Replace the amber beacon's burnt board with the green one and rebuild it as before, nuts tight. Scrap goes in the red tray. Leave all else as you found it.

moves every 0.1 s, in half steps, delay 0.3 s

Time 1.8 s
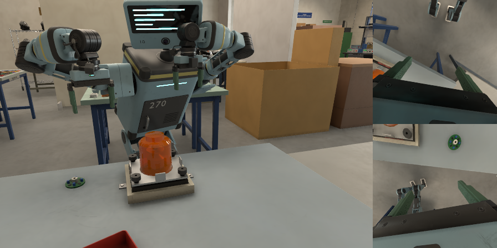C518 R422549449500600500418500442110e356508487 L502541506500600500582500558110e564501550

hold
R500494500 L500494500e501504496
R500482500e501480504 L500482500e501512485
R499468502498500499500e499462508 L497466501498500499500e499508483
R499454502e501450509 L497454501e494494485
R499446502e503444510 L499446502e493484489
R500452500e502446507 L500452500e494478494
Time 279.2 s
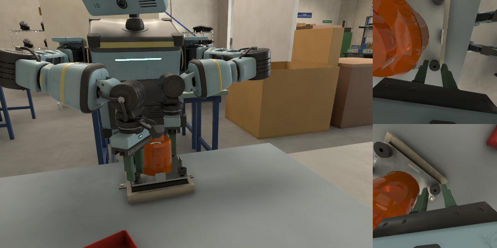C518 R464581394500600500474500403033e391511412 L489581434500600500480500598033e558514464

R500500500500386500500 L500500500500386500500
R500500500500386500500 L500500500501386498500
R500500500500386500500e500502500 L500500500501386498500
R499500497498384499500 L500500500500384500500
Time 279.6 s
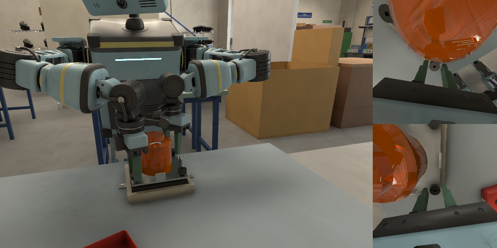C518 R464581394500600500555500417033e391511412 L488581433500600500413500550033e558516464

R500500500498384499500 L500500500500384500500e502502501
R499502502500386500500e500500500 L500500500500386500500
R500498500500386500500 L500498500501386498500
R501498498500386500500 L500500500501386498500
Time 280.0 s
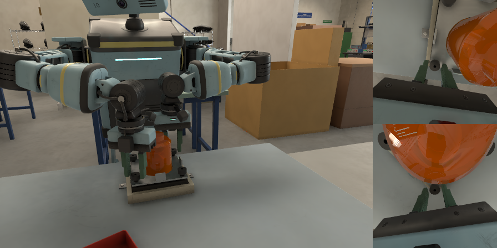C518 R464581394500600499599500487033e391512412 L488581434500600500406500467033e558517464

R500502500500398500500e500502500 L500502500500398500500
R500500500500416500467 L500500500500416500467
R500498500500448500500 L500500500500448500500
R500500500500480500500 L500500500500478500500
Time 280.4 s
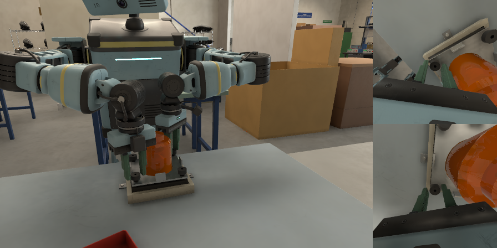C518 R464581394500600500576500565033e391513412 L488581434500600500461501408033e558518464

R500500500500496500500
R500500500500502500500 L500500500500502500500
R500500500500526500500 L500500500500526500500
R500500500500556500500 L500500500500558500500
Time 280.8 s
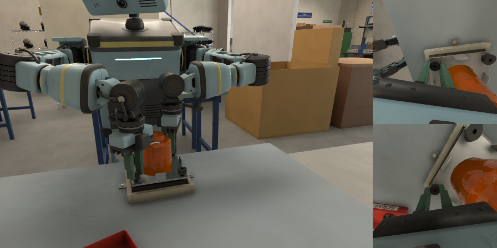C518 R464580394500600500552501586023e391513412 L488581433500600500493500400025e558519464

R500500500500584500500e500494500 L500502500500586500500e499490497
R500500500500604500500 L500502500500604500500
R500500500500612500500 L500502500500612500500
R500500500500614500500e500496500 L500502500500614500500
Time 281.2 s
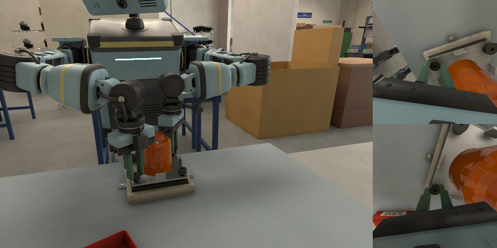C518 R464580394500600500573500568023e391513412 L488581433500600500464500407025e558519464

R500500500500614500500 L500502500499614502500
R500500500500614500500e502494501 L500502500499614502500e500490500
R500500500500614500500 L500502500500614500500
R500500500500614500500 L500502500499614502500
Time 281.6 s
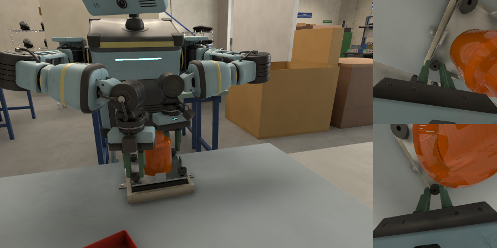C518 R464581394500600500600500491023e391512412 L488581433501600500407501464025e558517464

R498500499500614500500e500496500 L500502500499614502500
R500500500500616500500 L500502500499616502500
R500500500500616500500e500494500 L500502500502614501500
R498500499500614500500 L499502502500614500500
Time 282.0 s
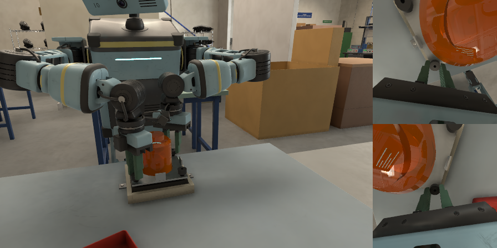C518 R464581394500600500559500419023e391512412 L488581433500600500411500546025e558516464

R498500499500614500500e500494500 L499502502499614502500e500492500
R500500500500616500500 L499502502501616503500
R500500500500614500500 L499502502502616501500
R500500500500614500500e500494500 L499502502500614500500
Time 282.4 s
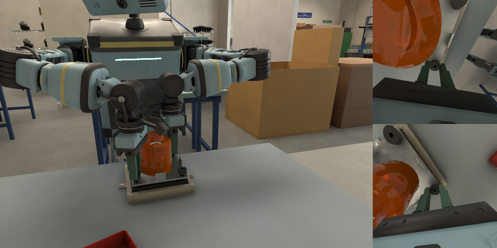C518 R464581394500600500478500402023e391511412 L489581433501600500476500597025e558515464

R500500500500616500500 L499502502500616500500
R500500500500614500500 L499502502502614501500
R500500500500614500500e500494500 L499502502502614501500e498492499
R500500500500614500500 L499502502500614500500
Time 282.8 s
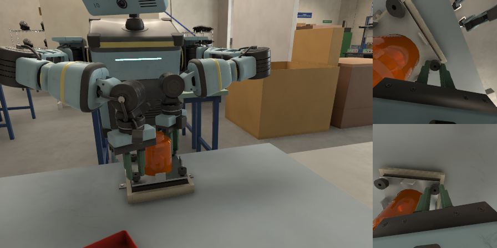C518 R464581394500600500412499453023e391510412 L488581433500600500558500582025e558514463

R500500500500614500500e502492501 L499502502500614500500
R500500500500614500500 L499502502500614500500
R500500500500614500500 L499502502501614503500
R500500500500602500500e502492501 L499502502502604501500
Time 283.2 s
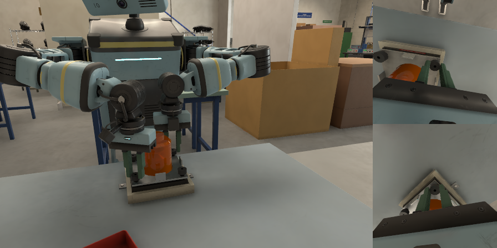C518 R464581394500600500406500535023e392509412 L488581433501600500599499510025e557512463

R500500500500586500500 L499502502500588500500
R500500500500556500500 L499502502500556500500
R500500500500524500500 L499502502502524501500
hold
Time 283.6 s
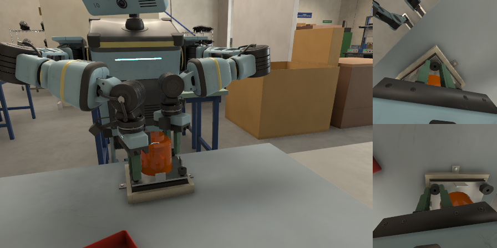C518 R464581394500600500452500588023e392508412 L488581433501600500582500443025e557512463

hold
R500500500500500500510 L499502502500498500510
L499502502500498500508
L500500500
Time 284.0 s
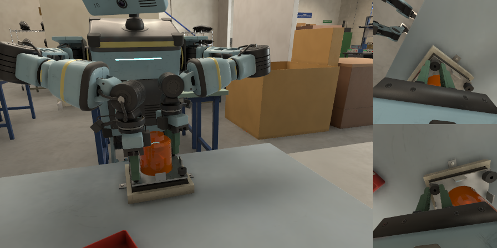C518 R464581394500600500476500597023e392508412 L488581433501600500564500423025e557512463

hold
hold
R500500500500478500500 L500500500500478500500
R500500500500446500500 L500500500500446500500e502496501
R500502500500418500500 L500500500500418500500
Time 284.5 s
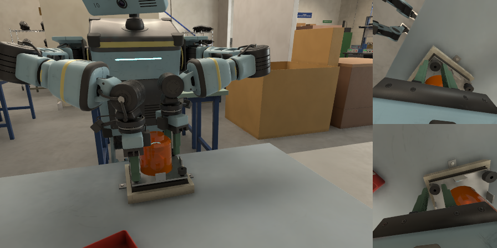C518 R464581394500600500476500597033e392508412 L488581434501600500565500424033e557512463

R500500500500398500500e500502500 L500500500500398500500
R500500500500388500500 L500500500500388500500
R500500500500386500500 L500500500500386500500
R499502502500386500500e500504500 L500500500500386500500e502502501
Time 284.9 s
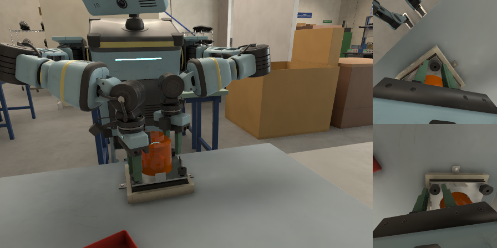C518 R464581394500600500443500582033e392509412 L488581434501600500587500451033e557512463

R500500500500386500500 L500500500500386500500
R500498500500386500500 L500500500500386500500
R498502499499386502500e500502500 L500502500502386501500e500502500
R500500500500384500500 L500500500500384500500
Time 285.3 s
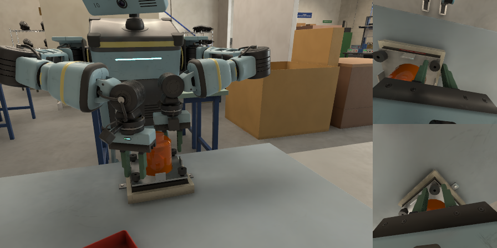C518 R464581394500600500401500513033e391510412 L488581434500600500594500533033e558513463

R502500501500384500500 L500498500500384500500
R500500500500386500500e500502500 L500500500500386500500
R500500500500388500500 L500500500501386498500
R500500500500386500500 L500500500501386498500
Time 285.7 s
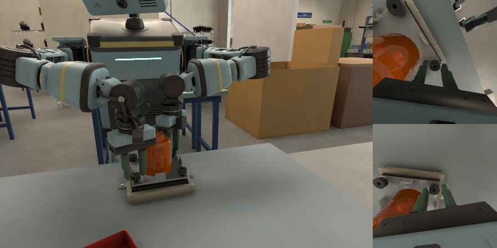C518 R464581394500600500425499433033e391510412 L488581433500600500537500593033e558513463

R498502499500386500500e501502498 L500502500500386500500e500502500
R501500498500386500500 L500500500500386500500
R500500500500384500500 L500500500500386500500
R500500500500386500500e500500500 L500500500500386500500
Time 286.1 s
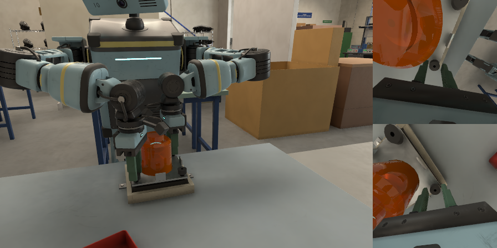C518 R464581394500600500501500400033e391512412 L488581434501600501454500589033e558515464

R500500500500386500500 L500500500501384498500
R500498500498386499500 L500500500501386498500e500502500
R500500500500386500500 L500500500500386500500
R500500500500386500500e500500500 L500500500500386500500
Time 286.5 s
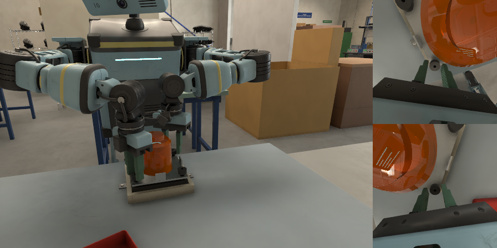C518 R464581394500600500576500435033e391512412 L488581434500600500403500524033e558516464

R500502500500384500500 L500500500500386500500
R500500500500386500500 L500500500500388500500e500504500
R500500500500396500500 L500500500501396498500
R500500500500412500467e500498500 L500500500503410499467
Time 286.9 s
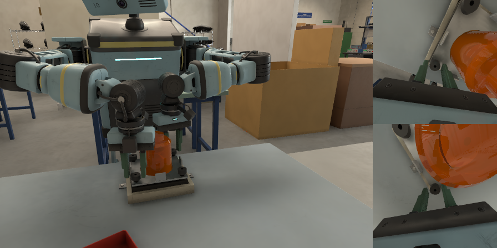C518 R464581394499600500599501515033e391512412 L488581434500600500418500442033e558518464

R500500500500442500500 L500500500500440500500
R500500500500474500500 L500500500500474500500
R500500500
hold
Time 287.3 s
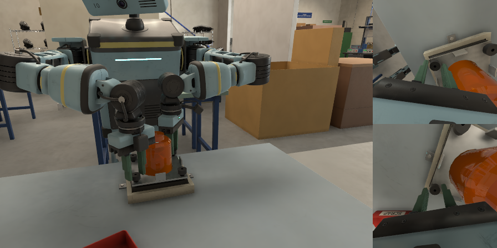C518 R464581394499600500561501579027e391513412 L488581434500600501481501402032e558519464

R500500500500520500500 L500500500500520500500
R500500500500550500500 L500500500500552500500
R500500500500580500500e500496500 L500500500500582500500
R500500500500602500500 L500500500500602500500
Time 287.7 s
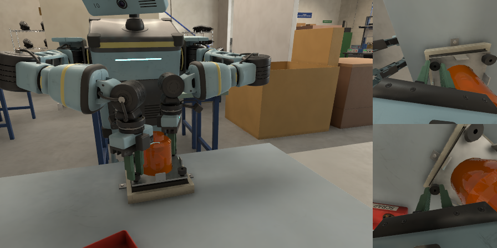C518 R464581394499600500551501586023e391513412 L488581433500600501493501400025e558519464

R500500500500612500500 L500500500499610502500e500488500
R500500500500614500500 L500500500499612502500
R500500500500614500500e500494500 L500500500499614502500
R500500500500616500500 L500500500499616502500
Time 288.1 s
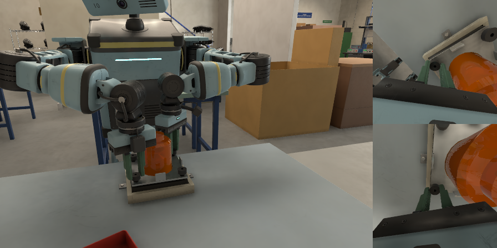C518 R464581394499600500588501547023e391513412 L488581434501600501442501419025e558519464

R500500500500614500500 L500500500499616502500
R500500500500614500500e500494500 L500500500499614502500e502492501
R500500500500614500500 L500500500499614502500
R500500500500616500500 L500500500501616503500
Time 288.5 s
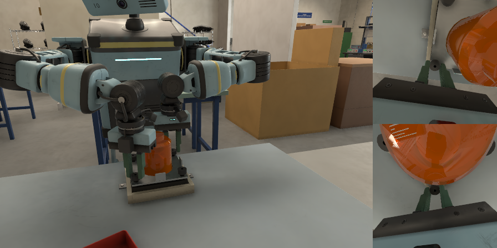C518 R464581394500600500593500464023e391512412 L488581434501600501401501490025e558517463

R500500500499616502500e502496501 L500500500501614503500
R500500500499614502500 L500500500501614503500
R500500500500614500500e502494501 L499500502501614503500e500492500
R500500500500616500500 L499500502501616503500
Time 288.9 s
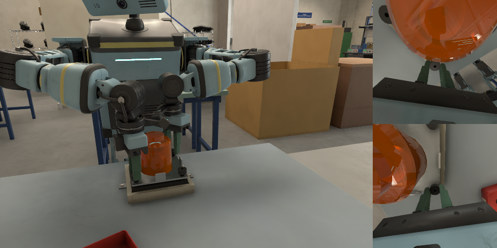C518 R464581394500600500535500406023e391512412 L489581433501600500427501569025e558515463

R500500500500614500500 L499500502502614501500
R500500500500614500500e500494500 L499500502502614501500
R500500500500614500500 L499500502502614501500
R500500500500614500500 L499502502502616501500e498492499
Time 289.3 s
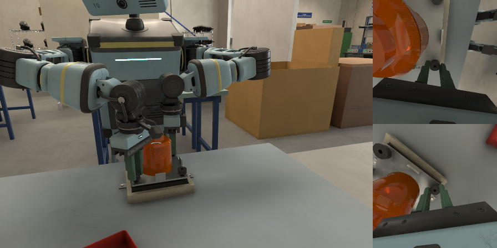C518 R464581394500600500452500412023e391511412 L489581433501600500504500600025e558514463

R500500500500614500500 L499502502502614501500
R500500500500616500500e502492501 L499502502502614501500
R500500500500614500500 L499502502502614501500
R500500500500614500500 L499502502500616500500
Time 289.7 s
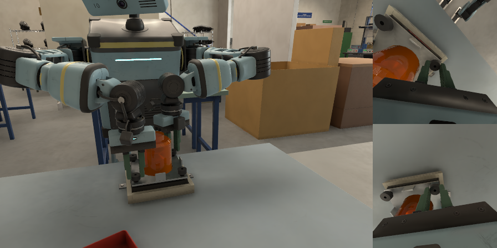C518 R464581394500600500405500468023e391510412 L489581433500600500570500571025e558513463

R500500500500614500500e502494501 L499502502500614500500e500494500
R500500500500606500500 L501502503500606500500
R500500500500590500500 L501502503502592501500
R500500500500564500500 L501502503502564501500
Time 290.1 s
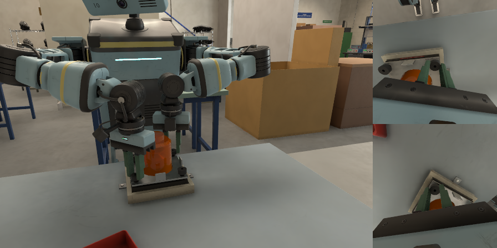C518 R464581394500600500420500559023e391509412 L488581433500600500598500483025e557513463

R500500500500530500500 L501502503500530500500
R500500500500508500500
hold
hold
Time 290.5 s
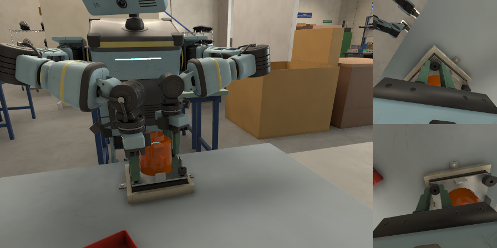C518 R464581394500600500473500596023e392509412 L488581433500600500567500426025e557512463

R500500500500500500510 L501500503502498501510
L501500503502498501508
hold
hold
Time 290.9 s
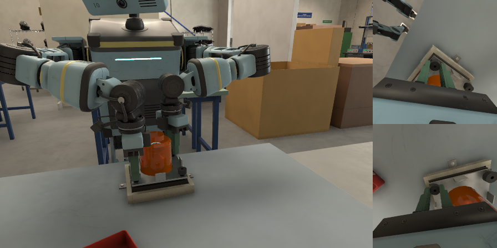C518 R464581394500600500476500597023e392509412 L488581433500600500564500423025e557512463

R500500500500482500500e500494500 L501500498500482500500
R500500500500452500500 L501500498500454500500
R500500500500424500500 L500500500500424500500e498496499
R500500500500402500500 L500500500501402498500
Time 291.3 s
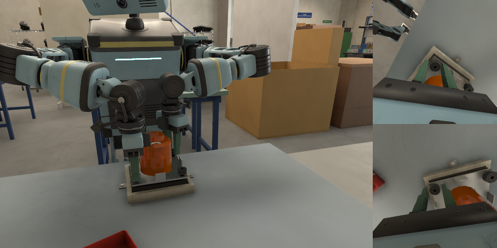C518 R464581394500600500476500597033e392509412 L488581434500600501565501424033e558512463

R500500500500390500500e500502500 L498500499501390498500
R500502500499386502500 L500502500500386500500
R500500500500386500500 L500500500500386500500
R500500500500384500500e500504500 L500500500500384500500
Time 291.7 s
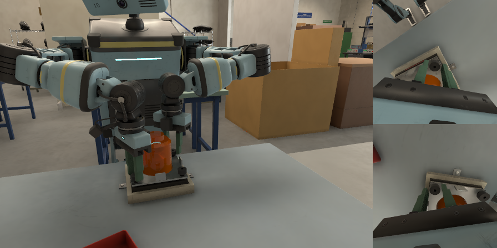C518 R464581394500600500431500572033e391509412 L489581434500600501594500466033e557512463

R498500499500384500500 L500500500501384498500
R500498500500386500500 L500500500501386498500e500500500
R500502500500386500500 L500502500500386500500
R500500500500384500500e503500499 L500500500500384500500
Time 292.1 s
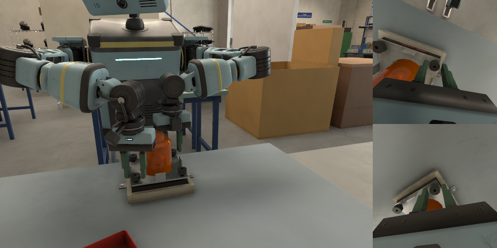C518 R464581394500600500400500507033e391510412 L489581434500600501592500539033e558513463

R500500500499384502500 L499500502500384500500
R500498500500386500500 L500498500500386500500e500500500
R500500500500386500500 L500500500500386500500
R500502500500386500500e500502500 L500500500501384498500
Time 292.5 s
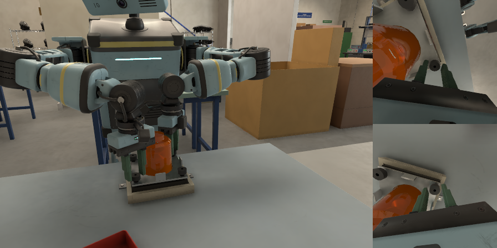C518 R464581394500600500438500422033e391511412 L488581434500600501521499598033e558514464

R500502500500386500500 L500500500501386498500
R500498500500386500500 L500500500500386500500
R500500500500384500500e500500500 L500500500500384500500e502504501
R500500500500384500500 L500500500500386500500
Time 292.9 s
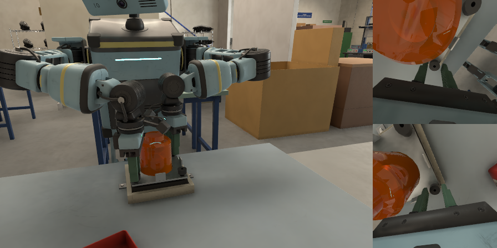C518 R464581394500600500518500402033e391512412 L488581434500600501440500580033e558515464

R500500500500386500500 L500500500501386498500
R500500500500386500500e500500500 L500502500501386498500
R500500500498388499500 L498500499500386500500
R500500500498386499500 L500500500500386500500e499502502
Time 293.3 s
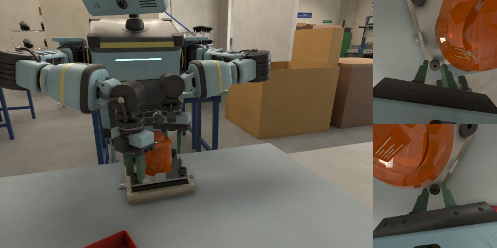C518 R464581394500600500586500449033e391512412 L488581434500600500400500507033e558516464

R500502500500386500500 L500500500500386500500
R501500498500392500500 L500500500500392500500
R500502500500408500500e501500498 L500502500502408501500
R500498500500434500467 L500500500500434500467
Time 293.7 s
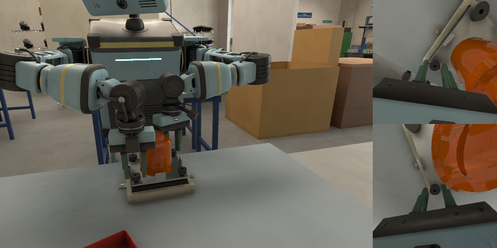C518 R464581394500600499595501531033e391512412 L488581434500600500429500430033e558518464

R500498500500468500500 L500500500501468498500
hold
L500498500500500500500
R498500499500514500500 L500498500500514500500
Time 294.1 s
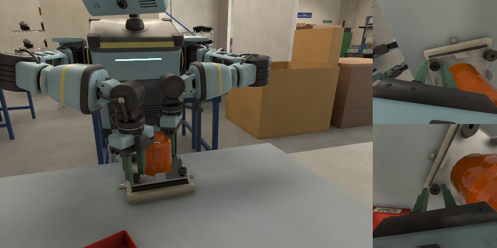C518 R464581394500600500555501584029e391513412 L488582434500600500488500401032e558520464

R498500499500544500500 L500498500500544500500e500490500
R498500499500574500500 L500498500500574500500
R500500500500598500500 L500498500500598500500
R500500500500612500500e500496500 L500498500500610500500
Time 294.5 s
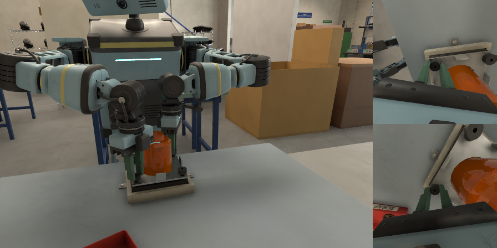C518 R464581394500600500552501585023e391513412 L488582434500600500491500400025e558520464

R500500500500614500500 L500498500499614502500
R500500500500614500500e500494500 L500498500499616502500e500488500
R500500500500616500500 L500498500499616502500
R500500500500616500500 L500498500499614502500
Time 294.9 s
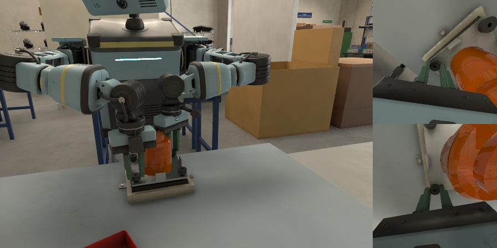C518 R464581394499600499595501531023e391513412 L488582434501600500429501429025e558518464

R500500500500616500500e500496500 L500498500499614502500
R500500500500614500500 L500498500499614502500
R500500500500614500500 L500498500499614502500e500490500
R500500500500614500500 L500498500501616503500
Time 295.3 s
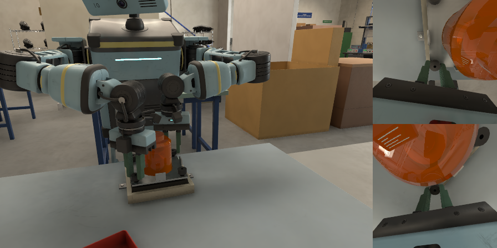C518 R464581394499600500586500448023e391513412 L488582434501600500400501507025e558517464

R500500500500614500500e500492500 L500500500501616503500
R500500500500614500500 L500500500501614503500
R500500500500614500500 L500500500501614503500
R500500500500614500500e500494500 L499500502502614501500e498490499
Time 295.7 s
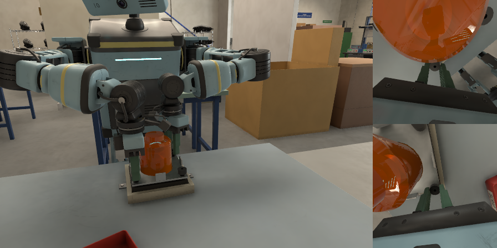C518 R464581394499600500518500402023e391512412 L489582433501600500440500580025e558515463

R500500500500614500500 L499500502500614500500
R500500500500614500500 L499500502500614500500
R500500500500616500500e502494501 L499500502500614500500
R500500500500616500500 L499500502500616500500
